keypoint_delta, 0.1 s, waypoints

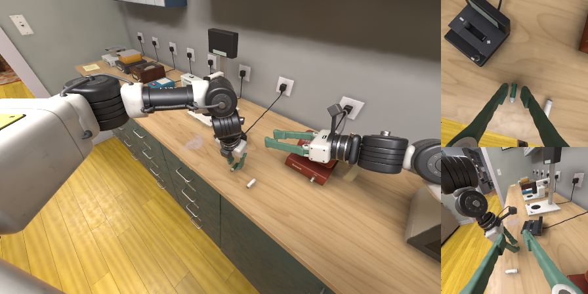R 168 357 411, -72 35 60, 66 7 75, 40. L 61 528 461, 18 95 25, 81 0 -59, 29. Camera 564, 0 69 72, 100 0 0

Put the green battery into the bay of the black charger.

R501500501499499498498499499 L498518500502500503502500503
